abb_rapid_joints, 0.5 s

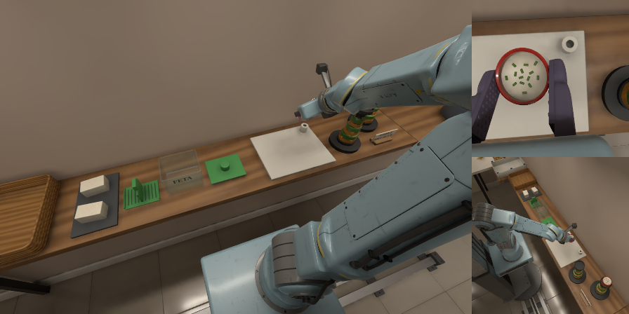R joints 111 17 80 129 20 13 109, 438 -238 171, 68 -8 -73, 10 -98 19, 46. Torso joints 471. Base. Camera 12 161 573, 60 -20 -78, -32 -95 0
MoveAbsJ [111.3,16.7,80.2,128.6,19.6,12.5,108.7], vmax, fine, tool0;
g_MoveTo 45.9;
Set_torso [471.1];
Set_base [0.0,0.0,0.0];

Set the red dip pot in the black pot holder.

MoveAbsJ [114.5,20.6,70.5,114.5,13.5,32.2,107.3], vmax, fine, tool0;
g_MoveTo 43.7;
